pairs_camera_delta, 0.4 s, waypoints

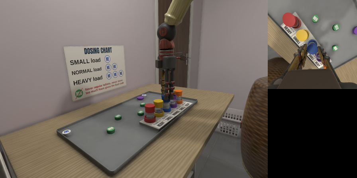R 155 23 700, 5 96 26, -24 -24 94, 42. Camera 316, -5 -96 -26

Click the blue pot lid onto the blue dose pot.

position x=+1 y=+4 z=+1 rotation rx=-0.2 ry=+0.1 rz=-0.3 grip=+14
